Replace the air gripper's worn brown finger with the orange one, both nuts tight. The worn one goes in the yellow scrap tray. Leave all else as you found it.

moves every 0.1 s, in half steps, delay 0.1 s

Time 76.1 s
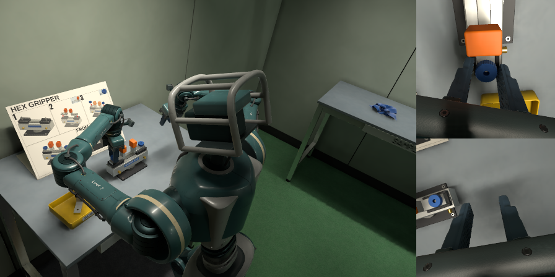C535 R482681529469590529570501572035e570645534 L437706484500600500567500426031e426653410

L500500500498386499500
L500500500498386499500
L500500500498386499500
L500500500500388500500
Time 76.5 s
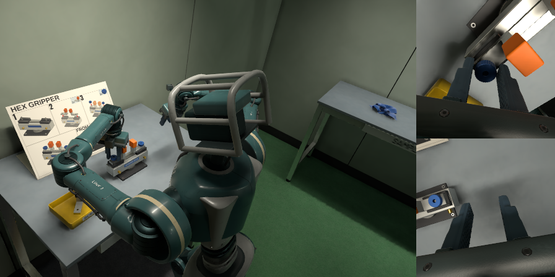C535 R482681529469590529570501572035e570645534 L437706484500600500600500499031e426653410

L500500500501386498500
L500500500501386498500
L500500500499386498500
L500500500498386499500
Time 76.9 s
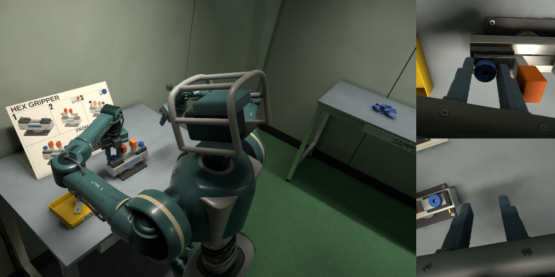C535 R482681529469590529570501572035e570645534 L437706484500600500569500573031e425653409

L500500500498388499500e500506500
L500500500498388499500
L500500500498386499500
L500500500500392500500
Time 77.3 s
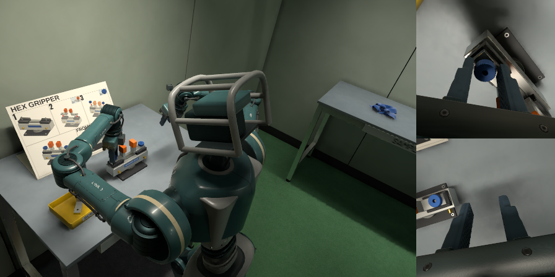C535 R482681529469590529570501572035e570645534 L437706484500600500494500600031e426654410

L500500500500432500500
L500500500500474500500
hold
hold
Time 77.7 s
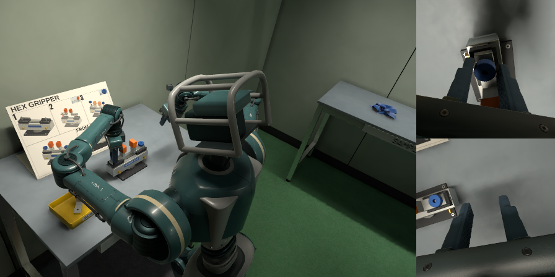C535 R482681529469590529570501572035e570645534 L437706484500600500455500589031e425654409

L500500500500528500491
L500500500500560500500
L500500500500590500500
L498500501502610501500
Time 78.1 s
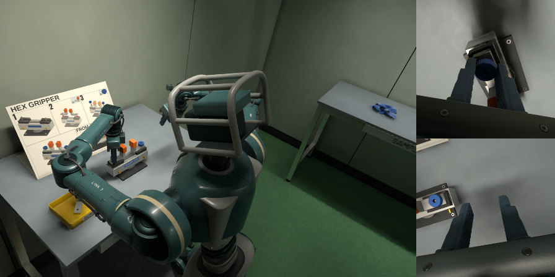C535 R482681529469590529570501572035e570645534 L437706484500600500481500598025e426654409

L498500501502622501500
L498500501502624501495
L499500502502624501500
L499500502504624501500
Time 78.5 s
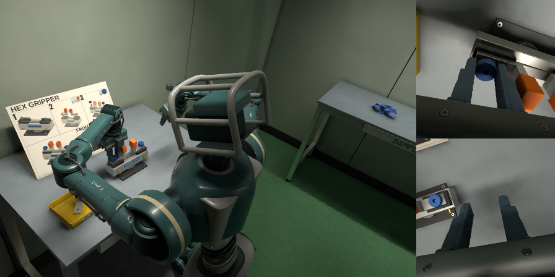C535 R482681529469590529570501572035e570645534 L437706484500600499571501570025e426654410

L499500504504624501500
L499500504502624501500
L499500504502622501500
L499500504502624501500
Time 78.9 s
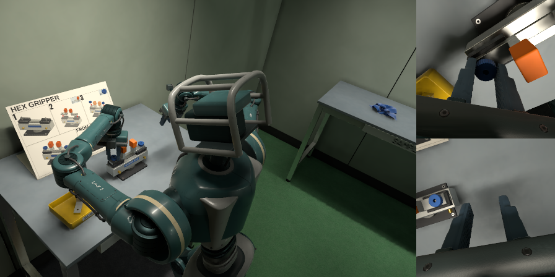C535 R482681529469590529570501572035e570645534 L437706484500600499600500499025e426654410

L499500504504624501500
L501500502504624501500
L501500502502622501500
L501500502502624501500
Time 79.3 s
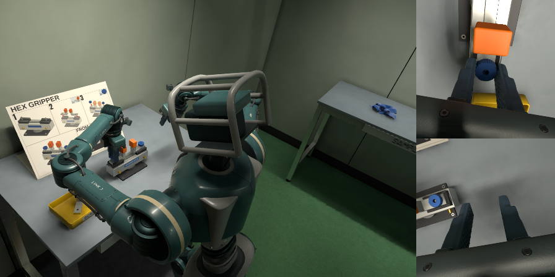C535 R482681529469590529570501572035e570645534 L437706484500600500562500421025e425653409

L501500502502624501500
L501500502502624501500
L501500502502624501500
L501500502502624501500
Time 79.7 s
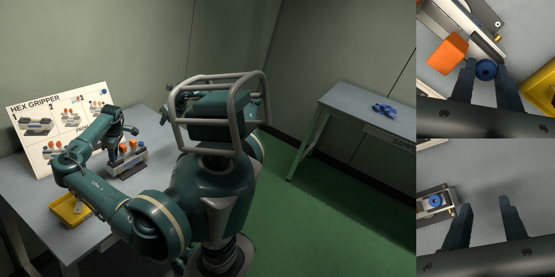C535 R482681529469590529570501572035e570645534 L437706484500600499477499403025e426653410

L501500502502624501500
L502500501502624501500
L502500501502624501500
L500500500502616501500
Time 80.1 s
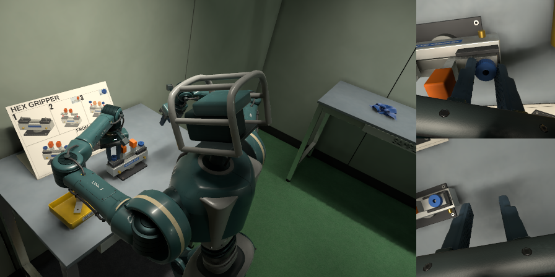C535 R482681529469590529570501572035e570645534 L437706484500600500410500457025e426653410

L500500500502574501500
L500500500500528500500
hold
hold
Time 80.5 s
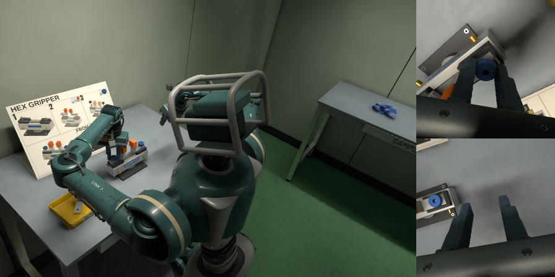C535 R482681529469590529570501572035e570645534 L437706484500600500400500500025e425653409

L500500500500472500510
L500500500501440498506
L500500500499410498500
L500500500498390499500
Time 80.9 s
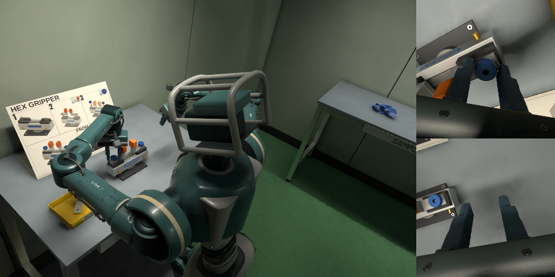C535 R482681529469590529570501572035e570645534 L437706484500600501404500472031e425653409

L500500500498380499500
L500500500500376500500
L500500500501376498500
L500500500499378498500
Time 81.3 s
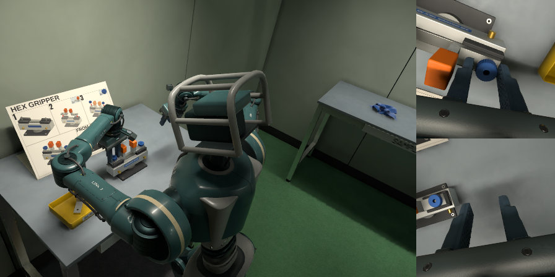C535 R482681529469590529570501572035e570645534 L437706484499600500460500409031e425653409

L500500500499378498500
L500502500498378499500
L500500500498376499500
L500500500498376499500
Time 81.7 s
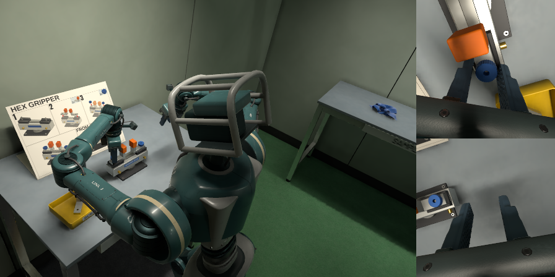C535 R482681529469590529570501572035e570645534 L437706484500600500546500411031e425653410

L500500500500376500500
L500500500500376500500
L500500500500378500500
L500500500499378498500
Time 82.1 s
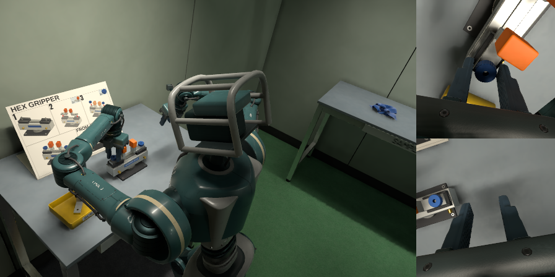C535 R482681529469590529570501572035e570645534 L437706484500600500598500481031e426653410

L500500500499378498500
L500500500498376499500
L500500500498376499500
L500500500500376500500
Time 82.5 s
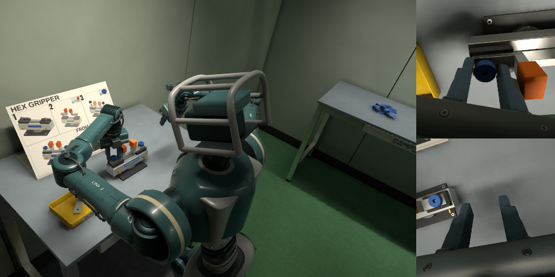C535 R482681529469590529570501572035e570645534 L437706484500600499577500564031e426653410

L500500500500378500500
L500500500498378499500
L500500500499376498500e499508502
L500500500499384498500
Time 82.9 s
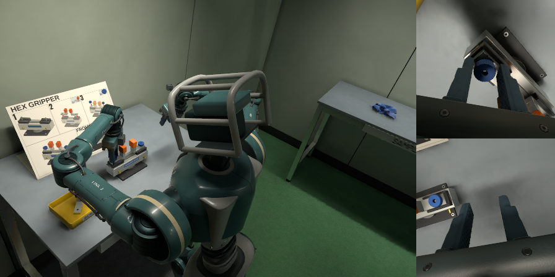C535 R482681529469590529570501572035e570645534 L437706484500600500498500600031e426653410

L500500500500426500500
hold
L500500500500496500500
hold
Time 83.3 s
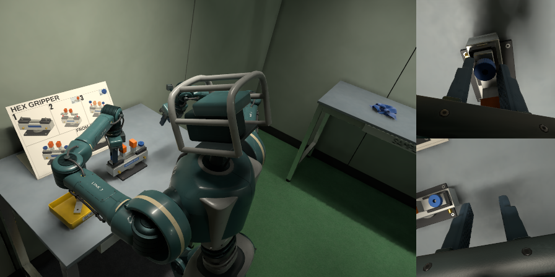C535 R482681529469590529570501572035e570646534 L437706484500600500455500589031e425654409

L500500500500504500490
L499500498500528500500
L499500498500558500500
L498500499499588502500
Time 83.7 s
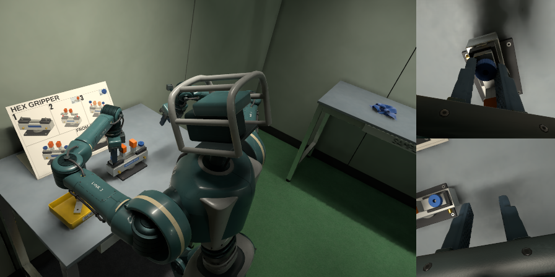C535 R482681529469590529570501572035e570646533 L437706484501600500468500595025e425654409

L498500499501610502500
L498500499502620501495
L498500499502624501500
L498500501502624501500
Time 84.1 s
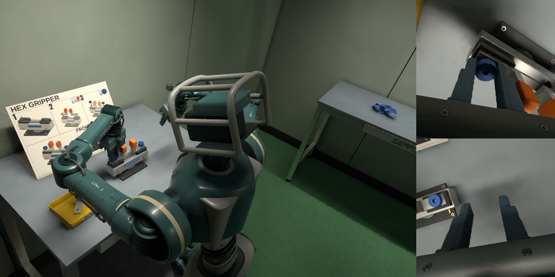C535 R482681529469590529570501572035e570646534 L437706484500600499545501589025e426654410

L498500501502624501500
L498500501504624501500
L498500501504624501500
L498500501502622501500
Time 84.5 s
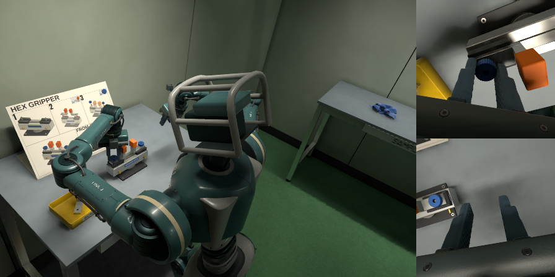C535 R482681529469590529570501572035e570646533 L437706484500600500600500510025e425654409

L498500501502624501500
L499500502502624501500
L499500502502624501500
L499500502504624501500
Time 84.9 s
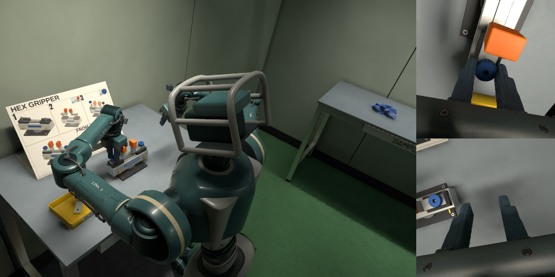C535 R482681529469590529570501572035e570646534 L437706484500600499577499437025e425654409

L499500502504624501500
L499500502503624503500
L500500500501624502500
L500500500502622501500
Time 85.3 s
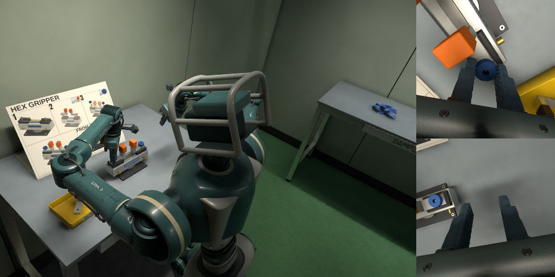C535 R482681529469590529570501572035e570646534 L437706484500600500499500400025e425654409

L500500500502624501500
L500500500502624501500
L500500500502624501500
L500500500502622501500
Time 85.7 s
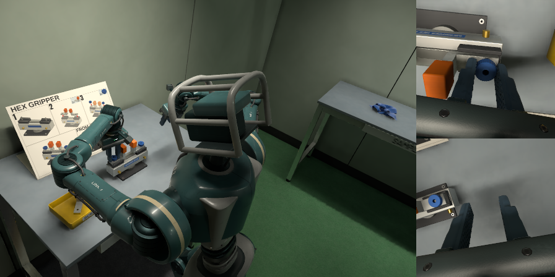C535 R482681529469590529570501572035e570646534 L437706484500600500421500439025e425654409

L500500500502616501500
L500500500502574501500
L498500499500530500500
hold
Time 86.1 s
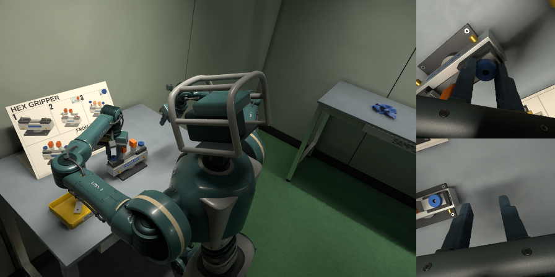C535 R482681529469590529570501572035e570646534 L437706484501600500400501501025e425654409

hold
L498500499500470500510
L498500499500440500506
L500500500498412499500
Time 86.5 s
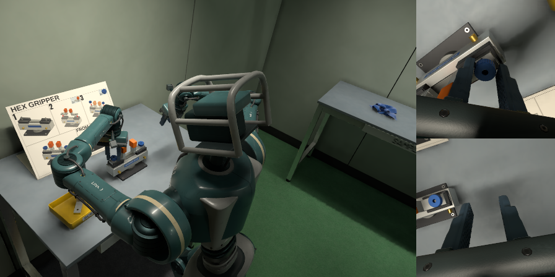C535 R482681529469590529570501572035e570646534 L436706484500600500401500487031e425654409

L502500501498392499500
L502500501498382499500
L500500500501382498500
L500500500501382498500
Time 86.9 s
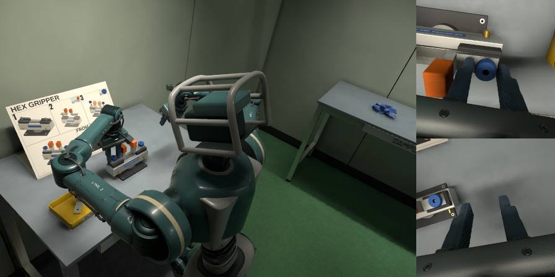C535 R482681529469590529570501572035e570646534 L437706484500600500438500421031e425654409

L501500498498380499500
L500500500498380499500
L500500500500382500500
L500500500501382498500
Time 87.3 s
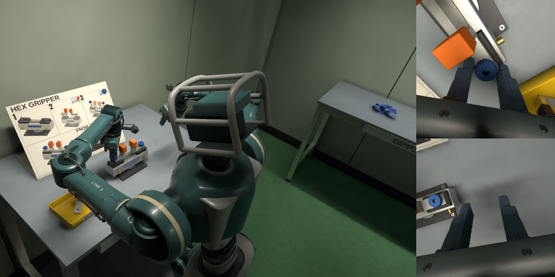C535 R482681529469590529570501572035e570646534 L436706484500600500520500402031e425654409

L500500500499382498500
L500500500499380498500
L500500500498382499500
L500500500500380500500
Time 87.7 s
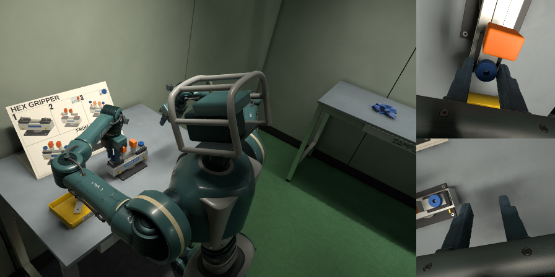C535 R482681529469590529570501572035e570646534 L436706484500600500592500461031e425654409

L500500500500380500500
L500500500498380499500
L500500500498382499500
L500500500498382499500
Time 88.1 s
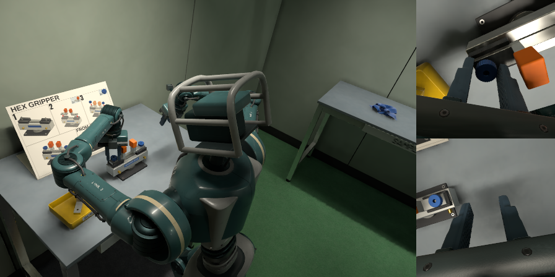C535 R482681529469590529570501572035e570646534 L436706484500600499594500535031e425654409

L500500500501382498500
L500500500501380498500
L500500500498380499500
L500500500498382499500
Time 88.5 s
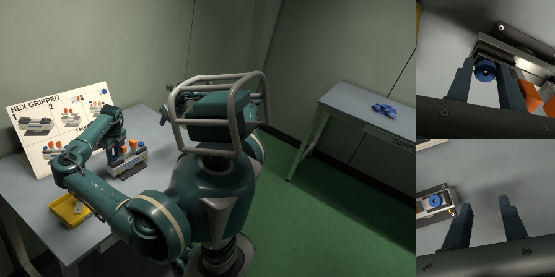C535 R482681529469590529570501572035e570646534 L436706484500600500535500594031e425654409

L500500500498382499500
L500500500499380498500
Re500498500 L500500500499380498500e500508500
L500500500500380500500
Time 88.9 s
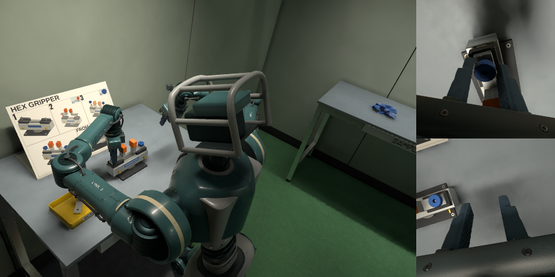C535 R482681529469590529570501572035e570646534 L437706484501600500451501587031e425654409

L500500500500388500500
L500500500500430500500
L500500500498472499500
hold
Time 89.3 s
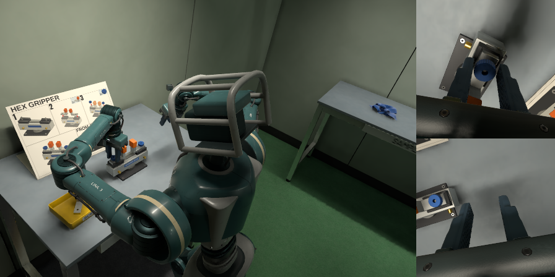C535 R482681529469590529570501572035e570645534 L436706484500600500409500541031e425655409

hold
L500500500502530501485
L500500500502560501500
L500500500500588500500
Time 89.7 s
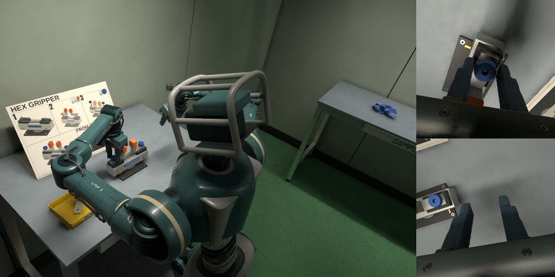C535 R482681529469590529570501572035e570645534 L437706484500600500419500558031e425655409

L500500500500608500500
L500500500502618501500
L500500500501620502500
L498500499501622502500
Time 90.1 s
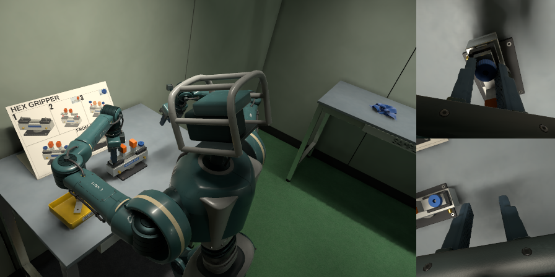C535 R482681529469590529570501572035e570645534 L437706484501600500476500597025e425654409

L498500499502622501500
L498500499502620501500
L498500499502620501500
L498500499502620501500
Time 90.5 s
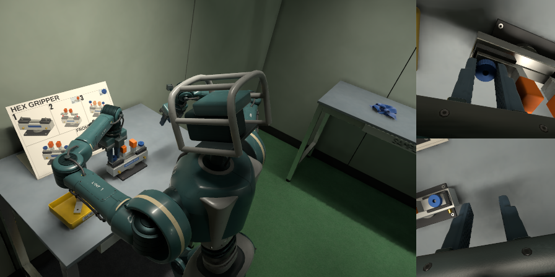C535 R482681529469590529570501572035e570645534 L437706484500600499560501580025e426654410

L498500499504620501500
L498500499504620501500
L498500499502622501500
L498500499502622501500
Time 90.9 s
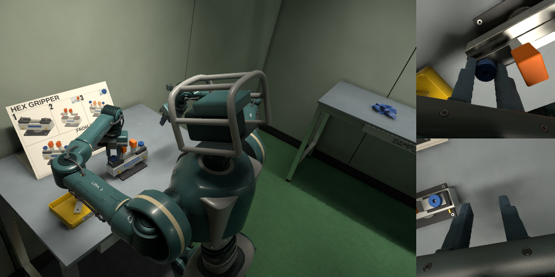C535 R482681529469590529570501572035e570645534 L437706484500600500600500506025e425654409

L498500499501622502500
L498500499501620502500
L498500499501620502500
L498500499501620502500
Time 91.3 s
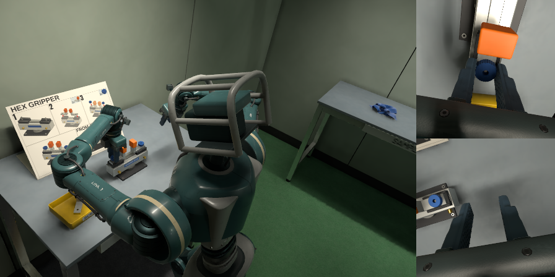C535 R482681529469590529570501572035e570645534 L437706484500600500560500420025e425654409

L498500499501622502500
L498500499502622501500
L498500499502622501500
L498500499502620501500
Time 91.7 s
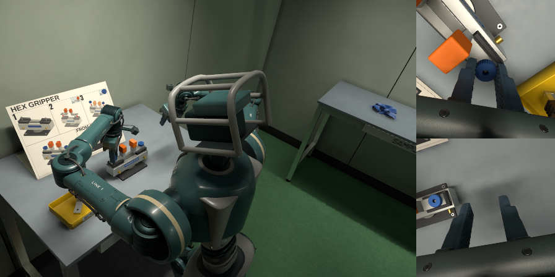C535 R482681529469590529570501572035e570645534 L437706484500600500487500401025e425654409

L500500500504620501500
L500500500504622501500
L500500500502614501500
L500500500500574500500
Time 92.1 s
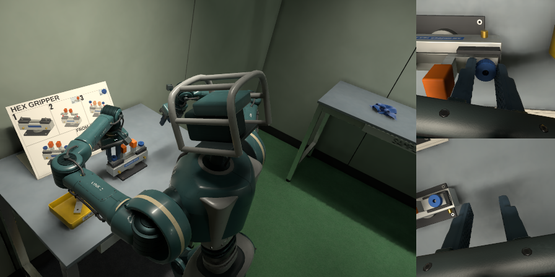C535 R482681529469590529570501572035e570645534 L437706484500600500416500445025e425654409

L500500500500530500500
hold
hold
L498500499500502500510
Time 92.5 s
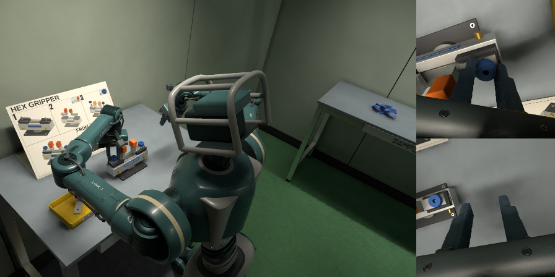C535 R482681529469590529570501572035e570645534 L437706484500600500406500465024e425654409

hold
hold
hold
L502498501
L502484501
